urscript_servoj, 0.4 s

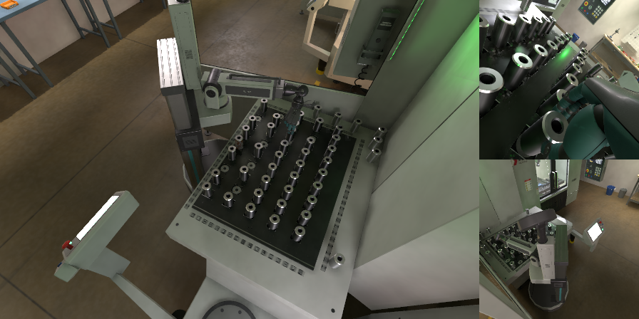R joints 23 92 24 -40 -101 100, 451 -306 105, -4 -6 -100, -60 -79 7, 40, tips 15 16 122, 24 72 123, 6 71 123, -8 28 64, -17 31 56. Torso joints 623. Base. Camera -73 -1179 1216, 13 55 -83, 97 -23 0
servoj([0.4017, 1.6007, 0.024, -0.7035, -1.7541, 1.7420])
rq_move(144)
set_thumb([0.015, 0.016, 0.122])
set_index([0.024, 0.072, 0.123])
set_middle([0.006, 0.071, 0.123])
set_ring([-0.008, 0.028, 0.064])
set_little([-0.017, 0.031, 0.056])
set_torso([0.623])
set_base([0.000, 0.000, 0.0000])

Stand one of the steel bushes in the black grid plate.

servoj([0.4036, 1.5835, 0.024, -0.6993, -1.7426, 1.7491])
rq_move(185)
set_thumb([0.018, 0.051, 0.110])
set_index([0.022, 0.054, 0.119])
set_middle([0.006, 0.055, 0.117])
set_ring([-0.008, 0.028, 0.063])
set_little([-0.016, 0.031, 0.057])
